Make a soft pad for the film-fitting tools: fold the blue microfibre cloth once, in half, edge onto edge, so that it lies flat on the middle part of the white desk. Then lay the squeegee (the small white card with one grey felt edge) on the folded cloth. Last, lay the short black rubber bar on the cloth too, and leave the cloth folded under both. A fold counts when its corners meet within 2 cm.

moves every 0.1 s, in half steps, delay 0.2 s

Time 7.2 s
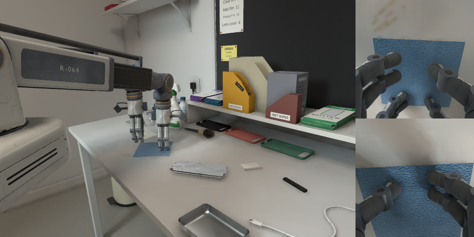C516 R482589472497600499495499400030t500476646i512523646m488523647e470522453 L458579473503600498505502600030t500524645i512477647m488477647e437514458

L502544505
L500530500
Ri500501501 L500512500
hold
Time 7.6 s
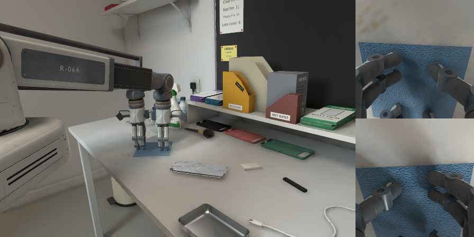C516 R482589473497600499495499400030t500476645i512523646m488523647e470522453 L459588475503600498505502600030t500524645i512477647m488477647e438522460

Lt500501501
hold
Rt500505500i500495500m500495500 Lt500497501i500504501m500505500
Lt500496500
Rt500505500i500495500m500495500 Li500504500m500505500
Rt500505500i500495500m500495500 Lt500496500i500505500m500505500
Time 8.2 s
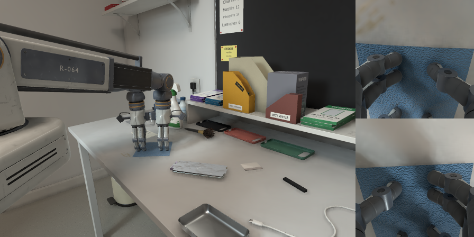C516 R482589472497600499495499400026t500478646i512521647m488521647e470522453 L459589475503600498505501600026t500522645i512478646m488479647e438523460

Rt500504500i500496500m500495500 Lt500496500i500505500m500505500
Rt500504500i500496500m500495500 Lm500505500
Rt500504501i500496501m500495500 Lt500497501i500504501m500505500
Rt500504501i500496501m500495500 Lt500497501i500504501m500505500
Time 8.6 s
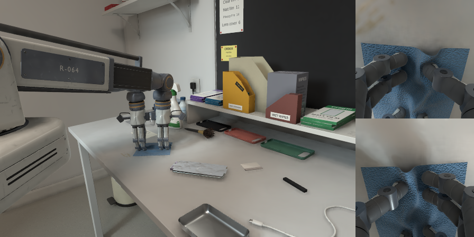C516 R482589472497600499495499400014t500484645i512515646m488515647e470522453 L459589475503600498505502600015t500517645i512484646m488484647e438523460

Rt500504501i500496501m500495500 Lt500497501i500504501m500505500
Rt500504500i500495500m500495500 Lt500496500i500504500m500505500
Rt500505500i500495500m500495500 Lt500496500i500504500m500505500
Rt500504500i500495500m500495500 Lt500496500i500504500m500505500
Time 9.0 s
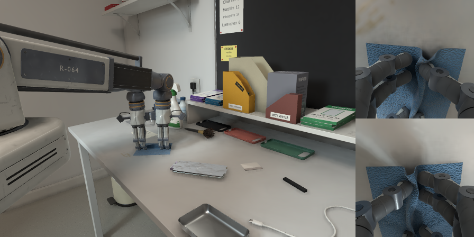C516 R482589472497600499495499400004t500489645i512510646m488510647e470522453 L459589475503600498505502600006t500513645i512489646m488490647e438523460

Rt500504501i500496501m500495500 Lt500496501i500504501m500505500
Rt500504501i500496501m500494500 L498504499500498500500t500496501i500504501m500505500
Rt500499500i500495500 Lt500496501i500504501m500505500
Rt500503499i500498499m500497499 L498506499500500500500t500495500i500505500
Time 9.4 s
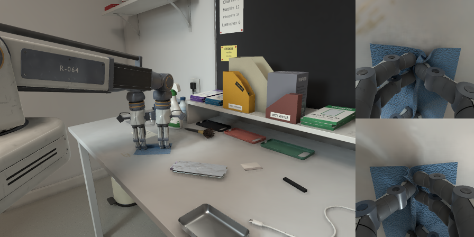C516 R482589472497600499495499400000t500493646i512506647m488506647e470522453 L459589475503600498505502600000t500509645i512494646m488495647e438523460

Rt500507497i500494498m500494497 Lt500497499i500503499m500503499
R498504499t500511496i500493497m500492496 Lt500493497i500506497m500507497
Rt500512495i500491497m500491496 Lt500490495i500508496m500510495
Ri500491496 Lt500489495i500509496
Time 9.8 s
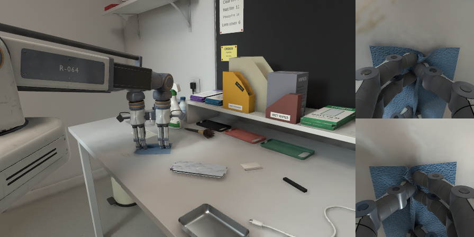C516 R482588472497600499495499400000t500492646i512505647m488504648e470522453 L459588475504600499504501600000t500508646i512495647m488495648e438523460

hold
Lm500510496
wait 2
R501486498512498507500 L497488497511500494500
R502470496525498512500 L495470496525500486500
R500462494532498511500 L496462494532502485500
R500464496535498510500 L496466494533502488500
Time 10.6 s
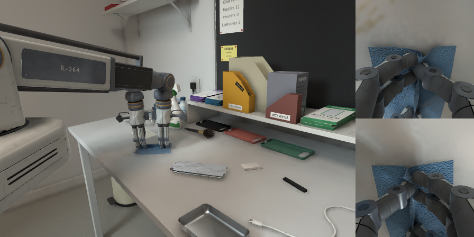C516 R482587472493600505496504400000t500493646i512505647m488504648e471521451 L459587475507600504504496600000t500507646i512495647m488497648e437522458

R500470496535498510500 L497470497535502488500
R500472496534498507500 L497472497534502490500
R500474496535498505500 L498474495534502490500
R500474496535498505500 L497474497533502492500
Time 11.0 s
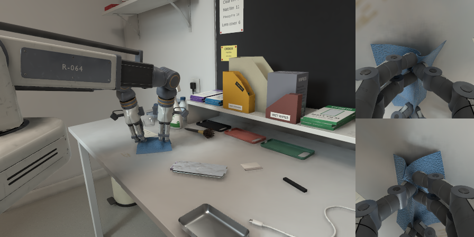C516 R482580472486595529496529404000t500493646i512505647m488504648e474517437 L459580475516594529504470595000t500507646i512495647m488497648e429518444

R501476498535498504500 L497476497535502495500
R499478497535500499500 L497478497536502497500
R499484491531500498500 L499484491533500498500
R499490487527500498500 L498490488527500498500
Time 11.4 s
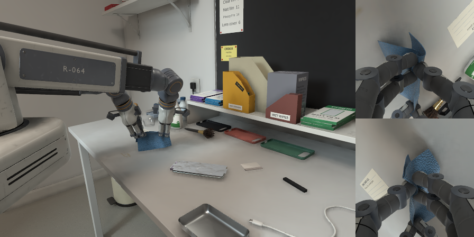C516 R482575472483584552497553415000t500493646i512505647m488504648e475518425 L459575475521583551504447585000t500507646i512495647m488497648e425519432

R499494491517500500500 L497496490515500500500
hold
hold
hold
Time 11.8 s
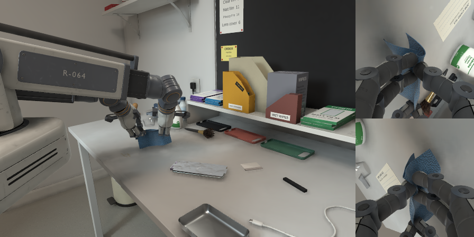C516 R482573471484574565497566425000t500493646i512505647m488504648e473521415 L459573473522574563503434575000t500507646i512495647m488496648e424522423

hold
hold
R498498499
R498500499 L497498501
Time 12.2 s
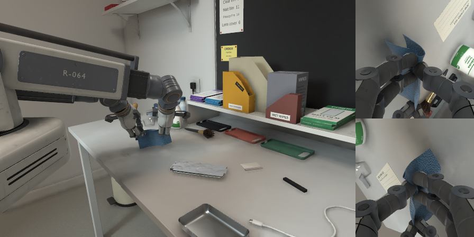C516 R482573471483574565497565424000t500493646i512505647m488504648e474521415 L459573473522574563503435576000t500507646i512495647m488496648e424522422

hold
hold
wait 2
R500498496 L498500495
R498504478 L496506479
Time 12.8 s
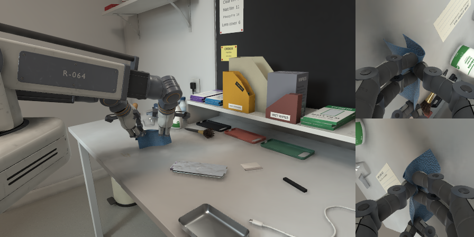C516 R482574471483574565497565424000t500493646i512505647m488504648e474521415 L459574474522574563503435576000t500507646i512495647m488496648e424522423

R497514460 L496514462
R498528452 L495526453501500498500
R499536454 L496536451
R498538456 L496540455
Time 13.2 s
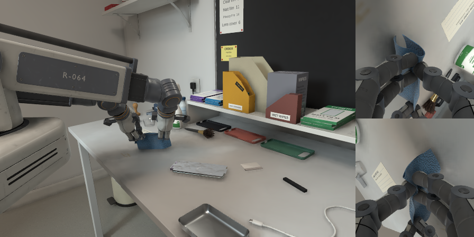C516 R481576465483574565497566425000t500493646i512505647m488504648e473522411 L458576468522574563503434575000t500507646i512495647m488496648e423524419

R497536460 L497538460
R498530467 L498528469
R498520478 L496520477
R499510487 L496510488
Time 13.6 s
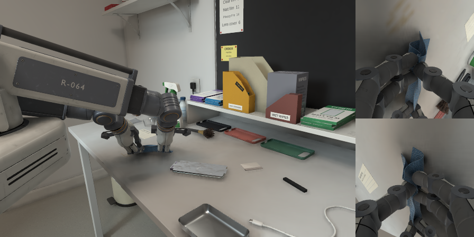C516 R481585456483574565497566425000t500493646i512505647m488504648e472529404 L458585459522574564503434575000t500507646i512495647m488496648e423531411

hold
L498498499
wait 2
R499494497t500506496i500496497m500496497 L499494497t500494497i500504498m500504497
R500492496t500497499i500504499m500505499 L498492495t500503499i500495499m500495498
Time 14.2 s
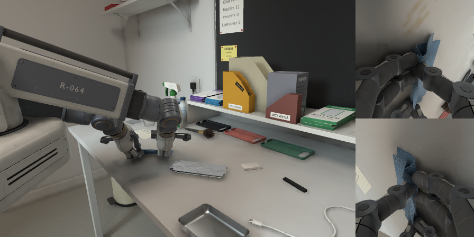C516 R481587454483574565497565424000t500493646i512505647m488504648e472531401 L458587457522574564503434575000t500507646i512495647m488496648e422533409

R500490496t500491499i500510499m500511499 L498492495t500509500i500490500m500488499
R498492495t500489500i500511500m500512499 L498492495t500511500i500489500m500488499
R498492495 L498492495m500490500
R498492495t500496500i500504500m500504500 L498492495t500504500i500496500m500496500
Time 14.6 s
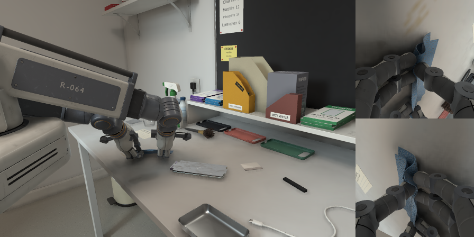C516 R481586454483574565497565424000t500491645i512508646m488508647e472530401 L458586456522574563503434575000t500509645i512492646m488493646e422533408

R498494495i500501500 L500494496t500501500
R497496492498500499500 L499494491
R496490483480500501500 L499490482488500502500
R498478478463500500500 L497480475478500502500
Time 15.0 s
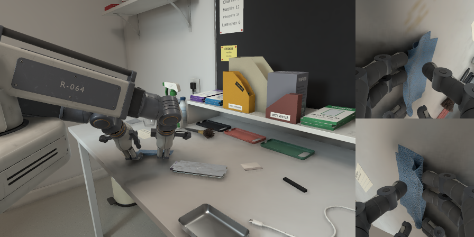C516 R481585452483574565497565424016t500482645i512516646m488516646e472530400 L458585455522574563503434575016t500518646i512484647m488484646e422532407

R504464484460502497500 L493470484472498504500
R510458496464502494500 L491466496469498507500
R519458501464502492500 L487466501469498507500
R529462503466504493500 L479468504471498508500
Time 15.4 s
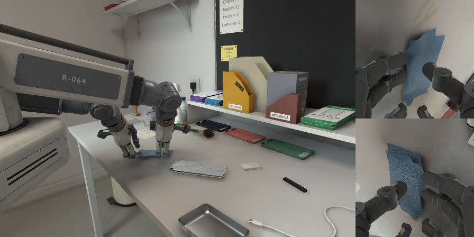C516 R481581448484586548497548413016t500483645i512516646m488516646e472521405 L457582451520582553504445583016t500518646i512484647m488484646e422525409

R536468502466504493500 L472472504471498508500
R536472502468502494500 L471474503469496507500
R523482503480502496500 L468476504468496509500
R506492500 L471480503473498508500
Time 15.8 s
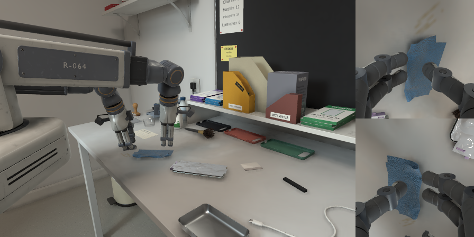C516 R488574448490596525496524403016t500483645i512516646m488516646e475511417 L453576451515593534505465594016t500518646i512484647m488484646e422515419

L482486501483498504500
hold
hold
L498498499
